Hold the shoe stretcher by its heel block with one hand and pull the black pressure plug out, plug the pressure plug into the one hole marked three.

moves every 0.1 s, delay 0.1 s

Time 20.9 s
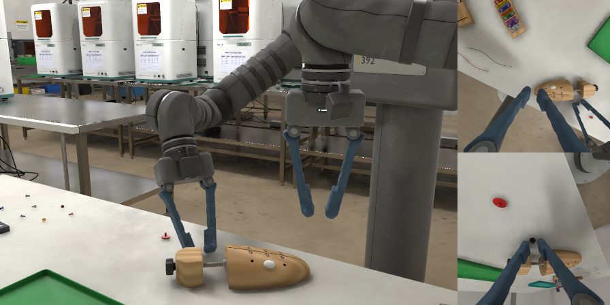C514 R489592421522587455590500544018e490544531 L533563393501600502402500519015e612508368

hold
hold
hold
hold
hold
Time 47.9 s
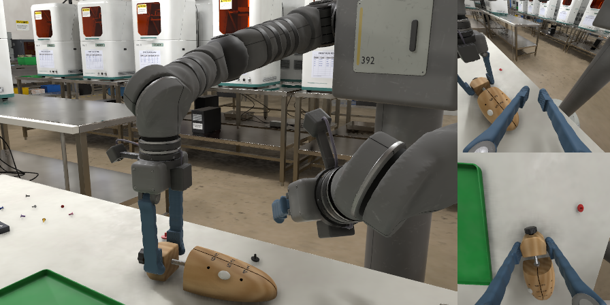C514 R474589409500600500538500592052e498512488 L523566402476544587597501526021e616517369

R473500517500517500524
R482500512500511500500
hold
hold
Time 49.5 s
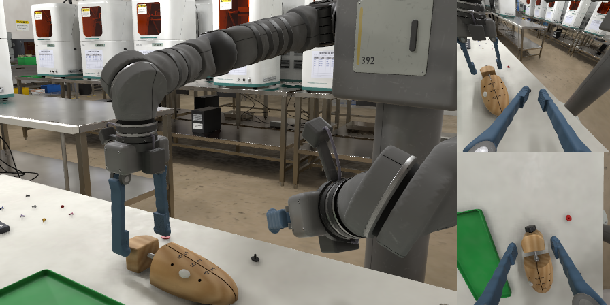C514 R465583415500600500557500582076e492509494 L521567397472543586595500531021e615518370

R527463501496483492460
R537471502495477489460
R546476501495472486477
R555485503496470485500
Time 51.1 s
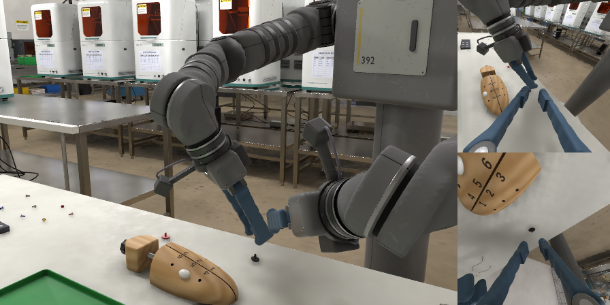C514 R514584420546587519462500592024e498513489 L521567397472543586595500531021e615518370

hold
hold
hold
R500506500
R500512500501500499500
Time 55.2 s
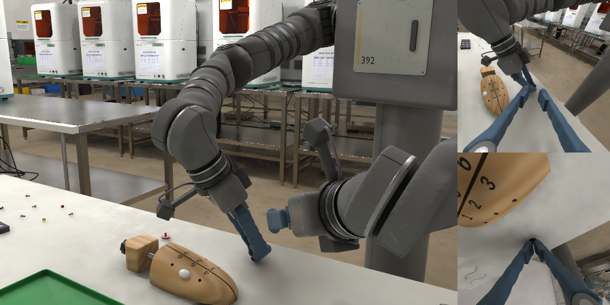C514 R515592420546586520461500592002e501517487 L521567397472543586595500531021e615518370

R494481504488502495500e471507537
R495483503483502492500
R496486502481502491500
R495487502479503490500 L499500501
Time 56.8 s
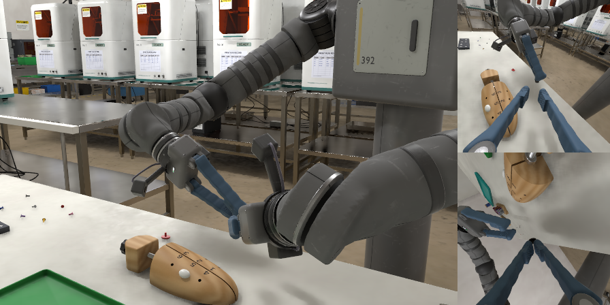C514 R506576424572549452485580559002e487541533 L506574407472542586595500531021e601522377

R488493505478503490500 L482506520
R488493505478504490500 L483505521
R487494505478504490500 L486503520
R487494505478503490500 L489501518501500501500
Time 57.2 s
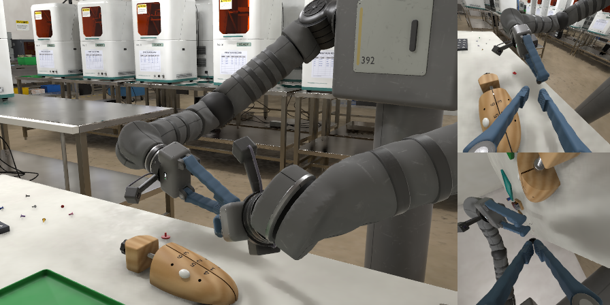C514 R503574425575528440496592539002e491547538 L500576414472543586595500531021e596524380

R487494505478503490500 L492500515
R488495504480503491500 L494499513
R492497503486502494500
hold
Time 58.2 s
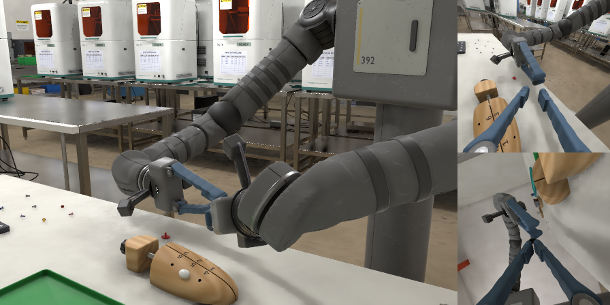C514 R498572427574502433509599512002e496553538 L498576419472542587595500531021e594526382

L496499513
L496499513
L497499509
L498500506
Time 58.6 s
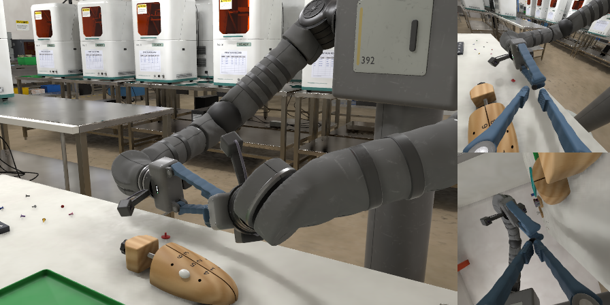C514 R498572427574502433509599512002e496553538 L496575423472542587595500531021e594525382

hold
L499500502
hold
hold
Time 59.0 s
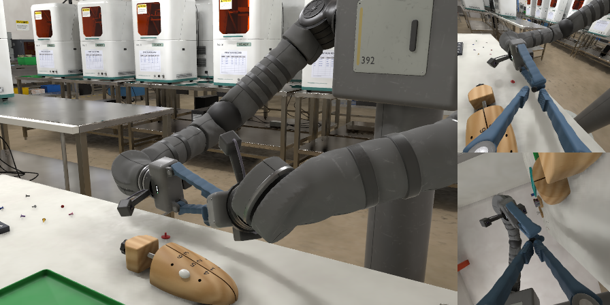C514 R498572427574502433509599512002e496553538 L496575424472542587595500531021e593526382

hold
L500499500
L500499500500500500479
hold
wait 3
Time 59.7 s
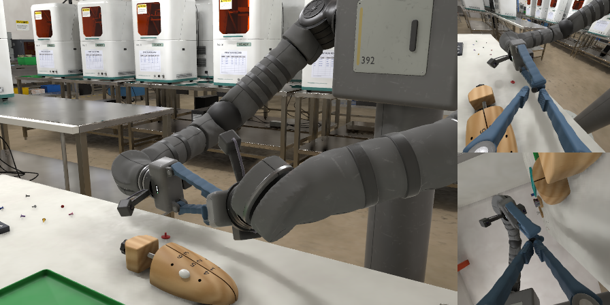C514 R498572427574502433509599512002e496553538 L496575424472542587595500531021e593525382

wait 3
R500500500500500500510
R500500500500500500507
hold
hold
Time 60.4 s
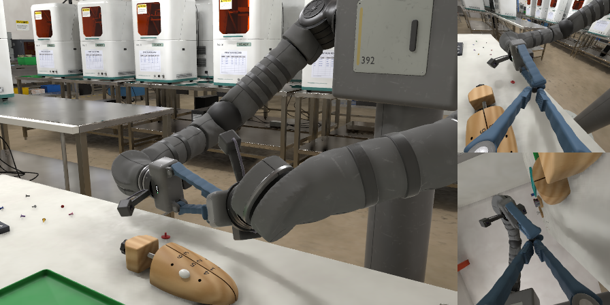C514 R498572427574502433509599512002e496553538 L496575424472542587595500531011e593525382

hold
hold
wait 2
R499500502
R498499506
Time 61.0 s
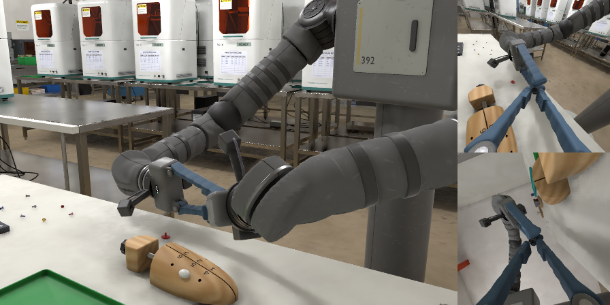C514 R498572427574502433509599512013e496553538 L496575424472542587595500531011e593525382

R496499511
R494498517
R494499518
R496499513
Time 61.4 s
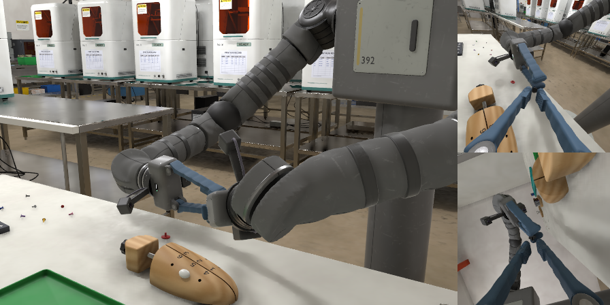C514 R497572430574502433509599512013e496553540 L496575424472541587595500531011e593525382

hold
hold
hold
R495498502506503501540e501502510 L501493496498497499500
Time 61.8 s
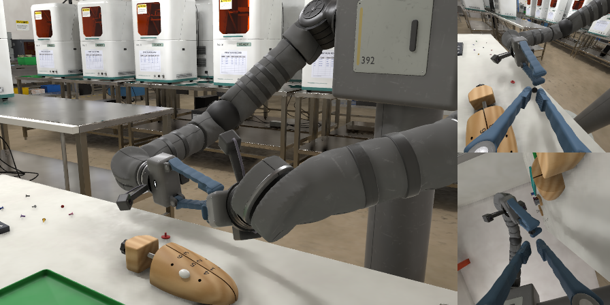C514 R496571433574502433509599512013e496553543 L496575424472542587595500531011e593525382

R491496504511507502540e499500521 L501487491497493497500
R486494505517510503540 L501486489494486495500
R484493505519512504540 L499489490493480492500
R482493503520513504540 L498493492491473488500
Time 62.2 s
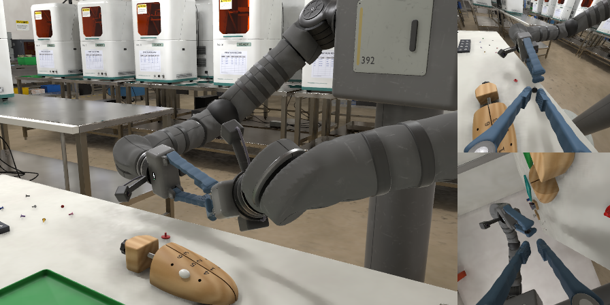C514 R493570434569512429508597524024e495553548 L496572422466546582592498539011e598523379

R482493502521513504539 L497493492491467486500
R481493501521514504500 L497494492492464484500
R481494499521514504500 L497494492494462483500
R481496498521514504500 L497495493497462481500
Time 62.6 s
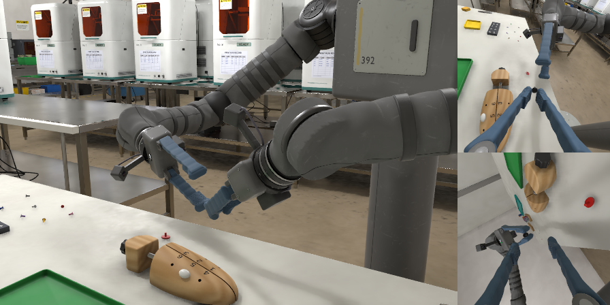C514 R488568434558532425508589544074e491549556 L495571419450561562572490568011e609517372

R481496496521513504500 L497496493499462481500
R480497495521513504500 L497497493501462480500
R481497494521513504500 L497499494503462480500
R481498494522514504500 L496500495505462480500
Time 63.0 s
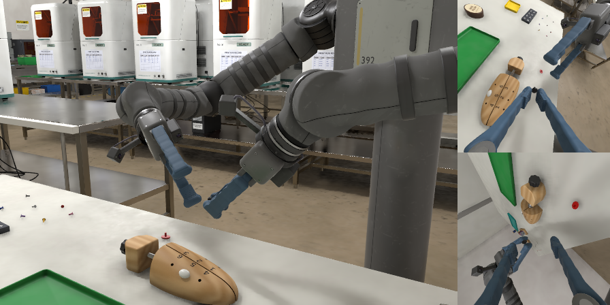C514 R482567433545551427512578562076e486542557 L494570417443573539536480591011e610504368

R481499493522514504500 L496502495507462480500
R482499492522514505500 L496502495509462482500
R482500490521513505500 L496503496511462483500
R483501490521513505500 L497504497513462484500
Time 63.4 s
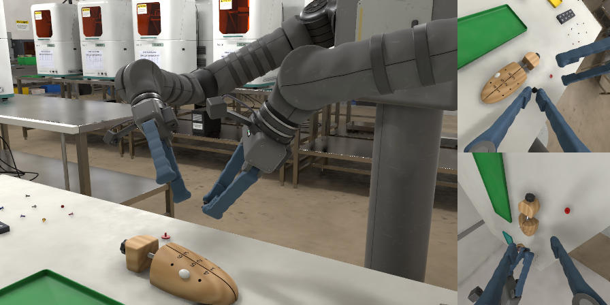C514 R476567431532569435520562576076e481533553 L493570415447582522492469595011e603497370

R483502490522513504500 L496505498515462486500
R484502489522514504500 L497506498517462488500
R485502489522514505500 L497507499518462491500
R486503489522513505500 L497507499519462493500e497512502
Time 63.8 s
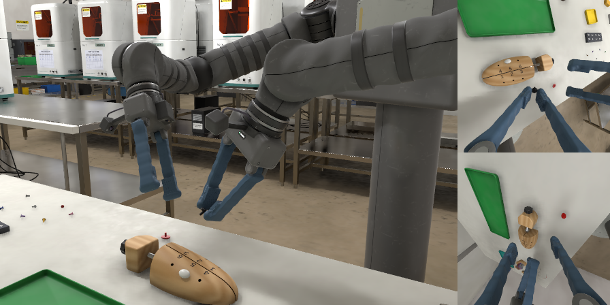C514 R471568428521584450529544585076e478525542 L492572415453587516450459577011e598497372

R487504489522513505500 L496508499520462495500
R488505489522513505500 L496508499520462498500
R490506488522513505500 L496509500520462500500
R491506488522513505500 L496509500520462503500
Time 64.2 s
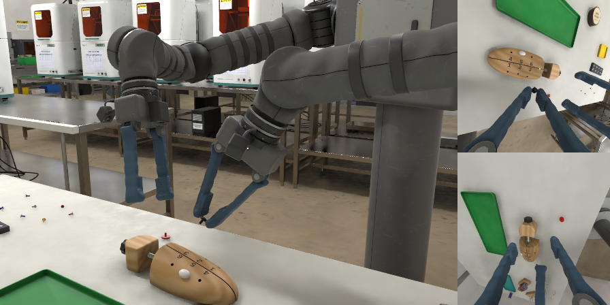C514 R467569424511594469540525588076e477516528 L491574414451586514423450540011e598502373

R493507489521514505500 L496509499520463505500
R494507489521513505500 L497510499519464507500
R496509489520513505500 L497509499517466509500
R499514485515509504500 L498508499514470509500e515532503
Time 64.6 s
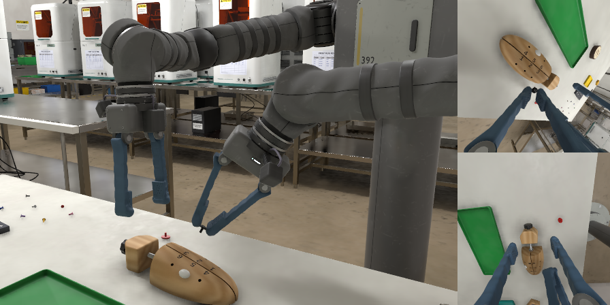C514 R465572420504599490552506585076e482507510 L490577414442581510419442496011e602511372

R502518481 L498506499511475509500e512527504
R503516484 L499504499507483506500
hold
L500501500501496502500
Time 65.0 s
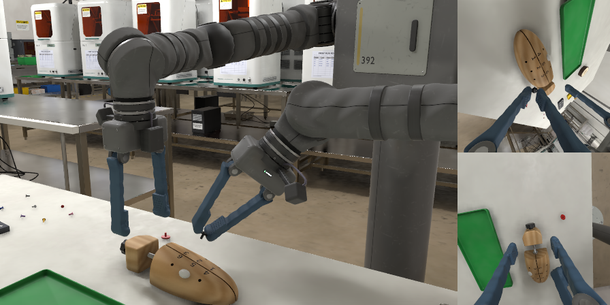C514 R465576415501600500557499582076e491505495 L489579414434575503428438469011e606520374

hold
hold
hold
R500515500
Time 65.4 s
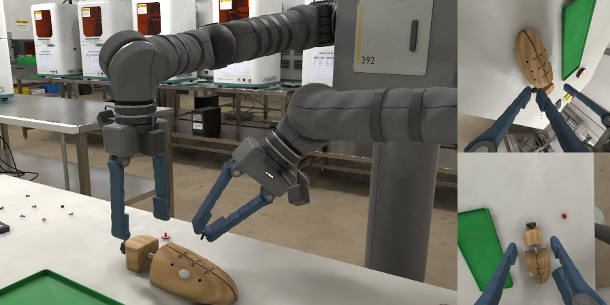C514 R465577415500600500557500582076e492506493 L489579414433574502430437467011e607521374

R500529500
R500537500
R500534500
R500523500
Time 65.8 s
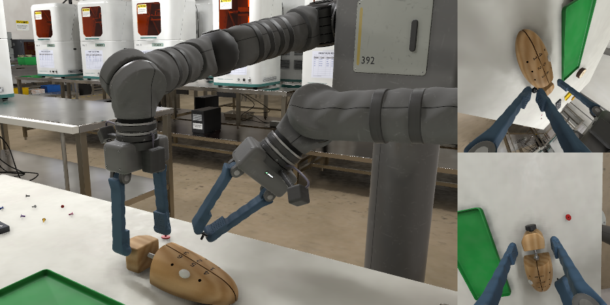C514 R465585415500600500557499582076e494509492 L489580414433574502430437467011e607521374

hold
hold
R500501500499500500460
R500500500499500500460
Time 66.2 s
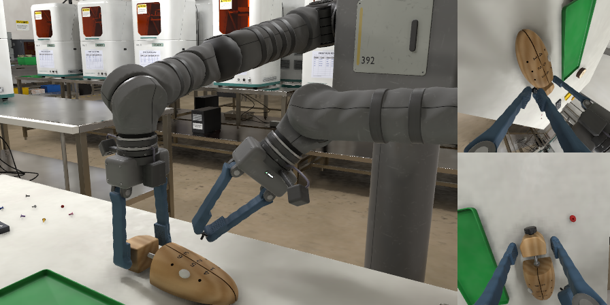C514 R465589415500600500557500582076e495512491 L489579414433574502430437467011e607521374

R500500500500500500460
hold
hold
R500500500500500500460
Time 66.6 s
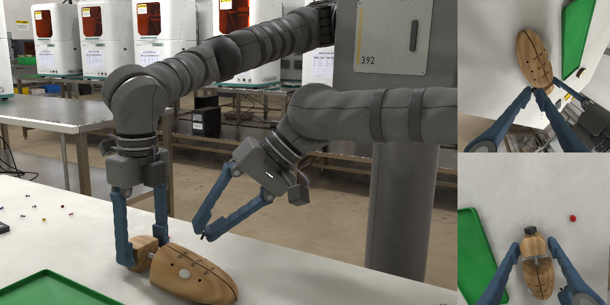C514 R465589415500600500557500582054e495512492 L489579414433574502430437467011e607521374

R500500500500500500490
R500500500500500500490
R500500500500500500490
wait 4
R500503500 L498503499
R500505499 L497505497
R501508499 L496507496
R501510499 L496508496
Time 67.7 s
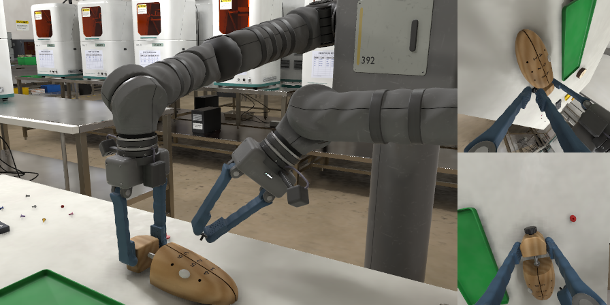C514 R465589415500600500557500582052e495512491 L489580414433574502430437467011e606522374

L496507496
L497506497
R501510499499500500500
hold
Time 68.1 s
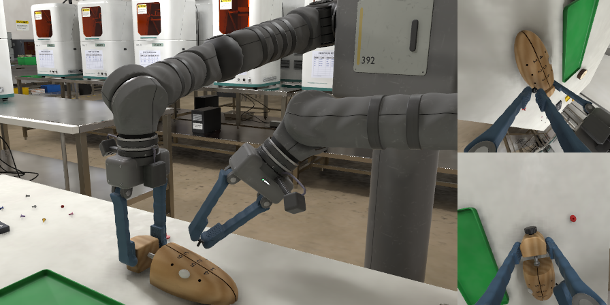C514 R465589415500600500557500582052e496512491 L488582413433574502430437467011e606523375

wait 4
L499501499
hold
hold
L499501499
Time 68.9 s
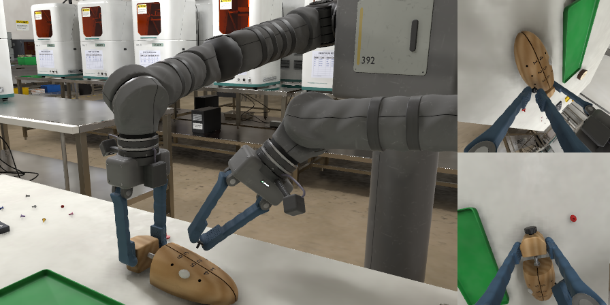C514 R465589415499600500557500582052e495512491 L488583412433574502430437467011e606523375

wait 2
L499502498
L498503498
L497504497
hold
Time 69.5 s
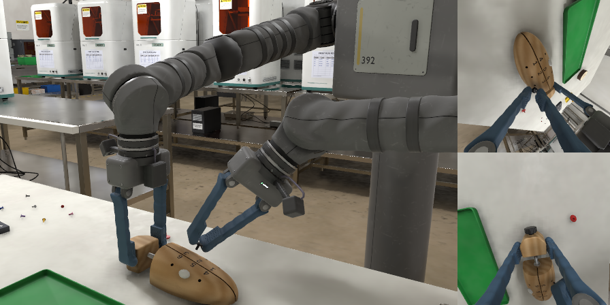C514 R465589415499600500557500582052e495512491 L487583412433574502430437467011e606523375

L498504497
L498504498
hold
hold
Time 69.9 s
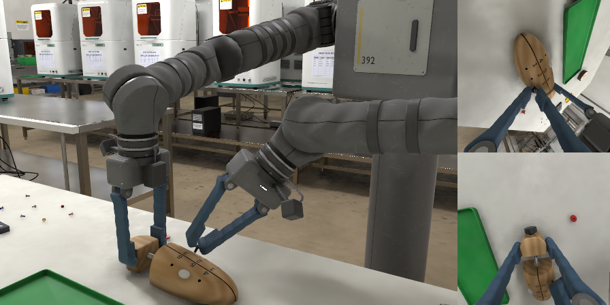C514 R465589415499600500557500582052e495512491 L487584411433574502430437467011e606524375

hold
L499502499499503498500
L499503499498505497500
L498503499497507496500
L498503499496507496500
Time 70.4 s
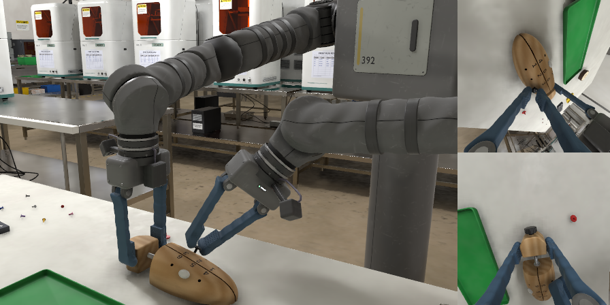C514 R465589415499600500557500582052e495512491 L487584411434575503428437469011e605523375

hold
hold
hold
hold
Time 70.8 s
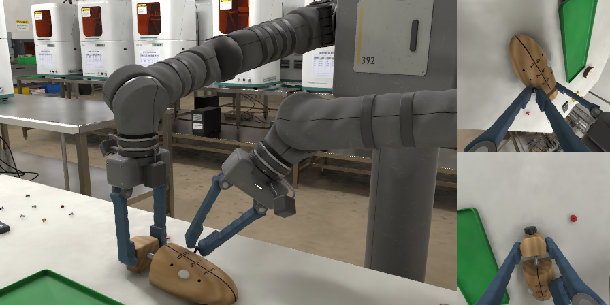C514 R465589414499600500557500582052e495512491 L487584411436577504425439476011e603521375

hold
R502510500 L498503499497506497500
R502511500 L498504499494510494500
R502511500500499499500 L498504498497505497500e492490500
L496503498503496502500
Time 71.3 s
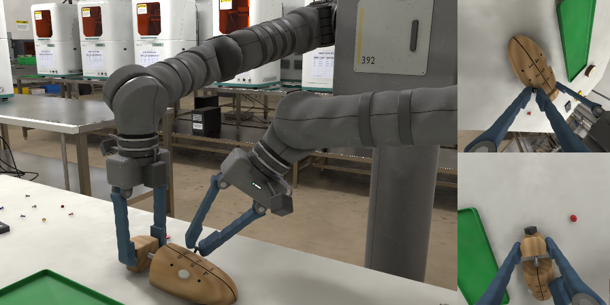C514 R465589414499600500557501582052e495512491 L487585411439579505422440481011e602519375

L496503498507488507500
L495503498509484509500
R502511501 L495503498510484510500
L495503498509485509500
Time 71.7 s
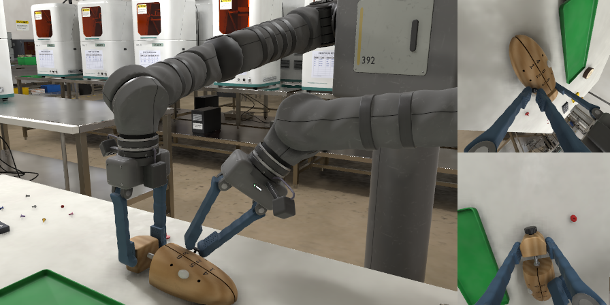C514 R465590414499600500557500582052e496512491 L486585411435576503426438473011e603521375

R502511501500498499500 L496503498507489506500
hold
hold
R502511501500499499500 L497504499501499501500
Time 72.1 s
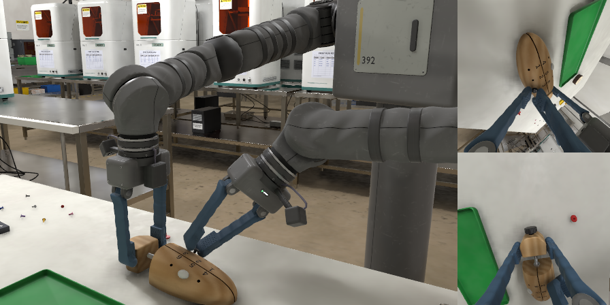C514 R465590414499600500557500582052e495512491 L486585411430571499436436458011e607527376

hold
hold
hold
L497505499497506497500
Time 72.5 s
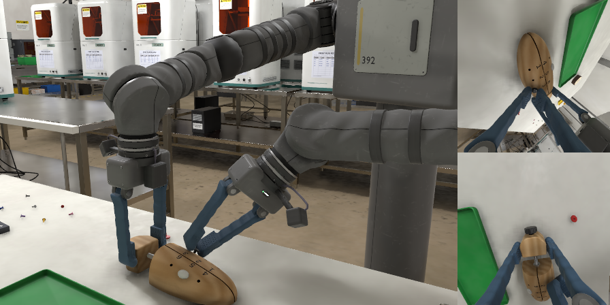C514 R465590414499600500556500583052e495512491 L486585411429570499437435457011e607528376

L497505499494511494500
R502512501 L497506499492515492500
L497506499492514493500e485479498
R503512501500498499500 L496506499497506497500
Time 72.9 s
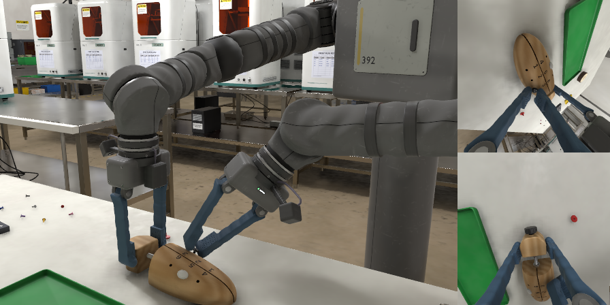C514 R465590414499600500557501582052e495512491 L486585410433575502429437468011e605524375

L495506498503496503500
L495505498507489507500
L494505498508487508500
L495506498506490506500
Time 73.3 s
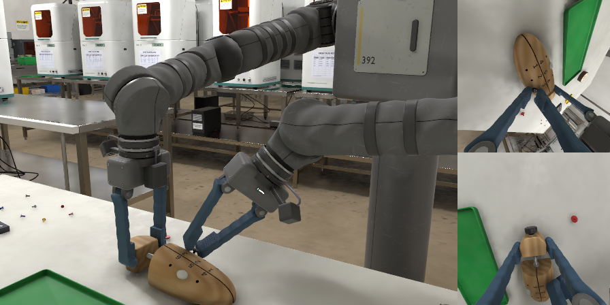C514 R465590414499600500556501583052e495512491 L486585410432573501431437465011e605523375

L495506498
hold
hold
hold
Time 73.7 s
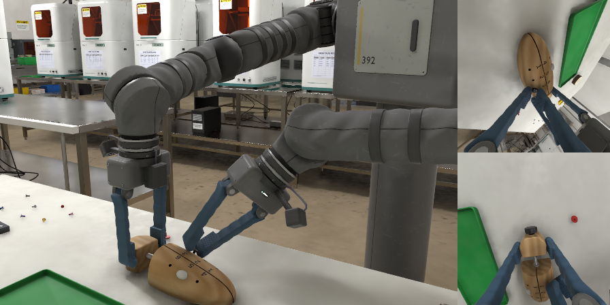C514 R465590414498600500556501583052e495512491 L486585410429571499436436458011e607527376

L497504499
R502511501500500498500 L498502499
R502511500 L499500500
R501511500 L500499500
hold
L500498500
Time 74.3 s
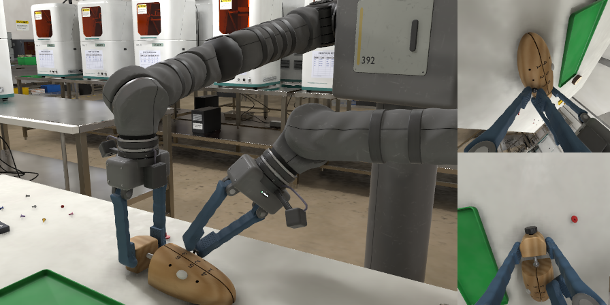C514 R465590414499600500556500583052e495512491 L486585410429570500436436458011e607528376

hold
hold
L499500500
hold
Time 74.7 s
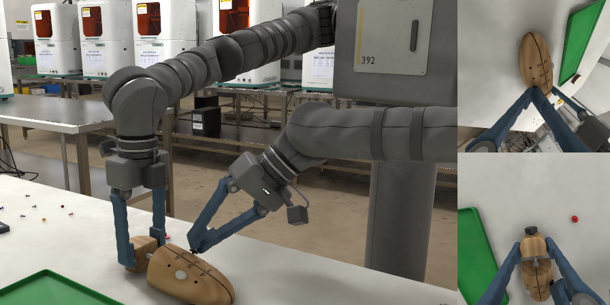C514 R465590414499600500556501583052e496512491 L486584410429570500436435458000e608527376

hold
R502511500500499499500 L498503499499502499500
R503511501 L497504499498505497500
R503512501500498499500 L496505498496508496500e490486498
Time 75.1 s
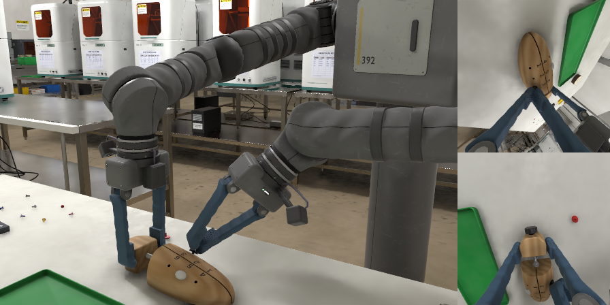C514 R465590414499600500556500583052e496512491 L486584410429571500436435459000e607527376

L496506498494510494500
R503513501 L496506498493512494500
R503513502500498499500 L496506498493512494500
L496506498495509496500
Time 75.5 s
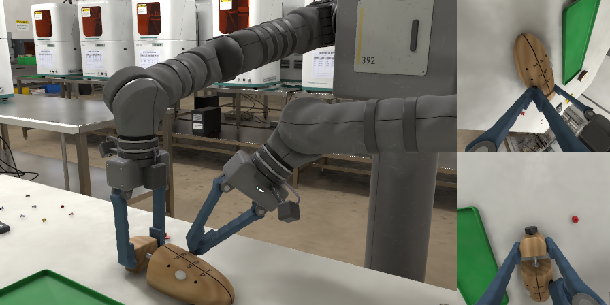C514 R465590414499600500556501583052e496512491 L486584410434575503428437470000e604522375

hold
hold
hold
hold
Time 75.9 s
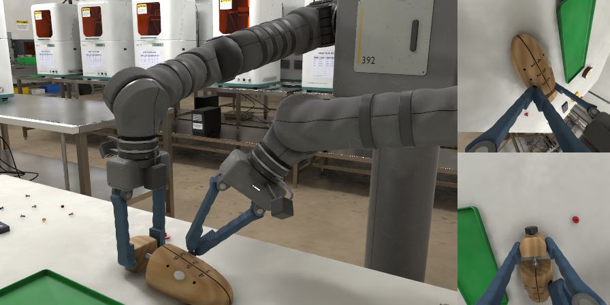C514 R465590414498600499555501583052e495513491 L486585410436577504425439476000e603519375

R503509501 L502497501
R502506501500499499500 L508489502500500499524
R501503500 L517478502
R500500500500500500526 L525468501500500500500
L532464495e529477483
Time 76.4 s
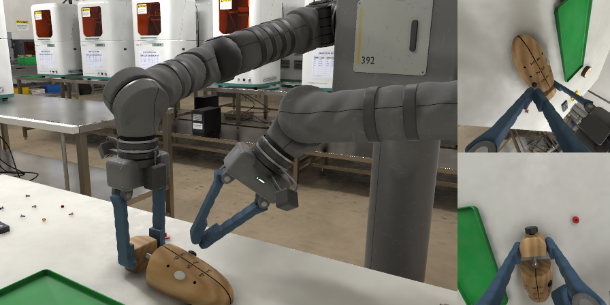C514 R465590414499600499555501584052e495513492 L489581411436577504425439476000e604518374

L536462490
L537463486
L534468486
L524478490
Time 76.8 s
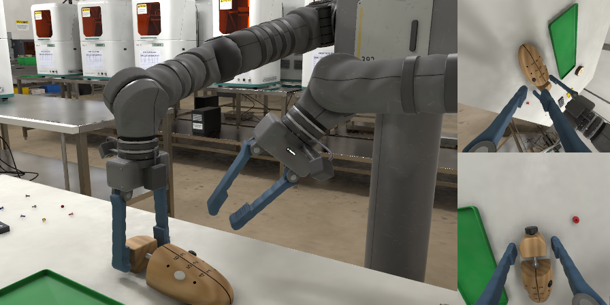C514 R465590414499600499555501583078e495513492 L500569408436577503425438476030e614511368

R500498500
R500489500
R499477500 L501499499
R499463500
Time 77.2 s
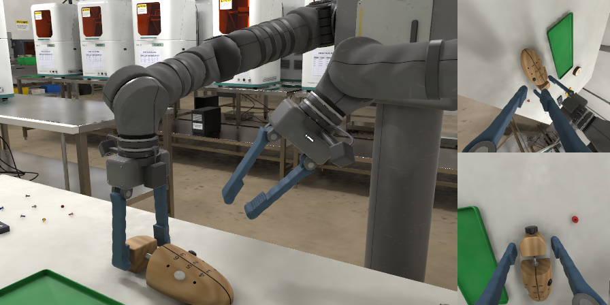C514 R465589414499600499555501583078e495512492 L504565406436577504425439476030e620507366

R499453500
R500449500
R501450500
R501464501
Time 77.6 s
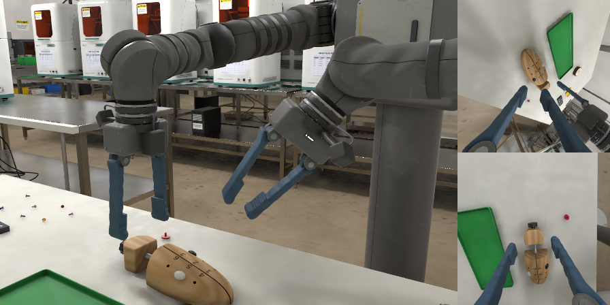C514 R465575414498600499555502583078e492505494 L504565406436577504425439476030e620507366

hold
hold
R500498500
hold
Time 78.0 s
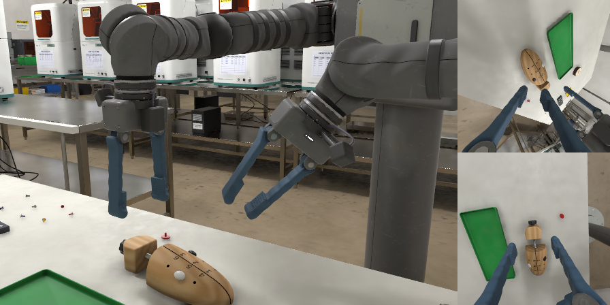C514 R465568414499600499555501583078e490500495 L504565406436577504425439476030e620507366

hold
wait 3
L501500501
hold
hold
